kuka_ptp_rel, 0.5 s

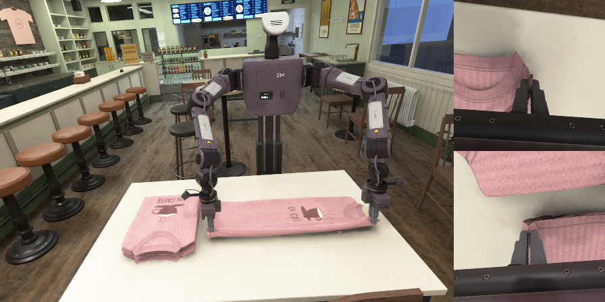R joints 82 25 -121 47 -52 14 27, 639 -285 64, 13 1 -99, -99 -6 -13, 3. L joints 85 37 -123 61 -50 9 34, 598 336 64, 12 1 -99, 99 7 12, 4. Torso joints 831. Base. Camera 1416 -132 752, -90 -8 -42, -6 100 -7

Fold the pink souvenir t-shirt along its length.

R: PTP_REL {A1 -3.98, A2 -1.62, A3 0.32, A4 -3.38, A5 4.41, A6 -1.58, A7 -0.17}
R: GRIP(1.4)
L: PTP_REL {A1 -4.08, A2 -1.56, A3 0.33, A4 -2.96, A5 4.28, A6 -1.89, A7 -0.21}
L: GRIP(1.2)
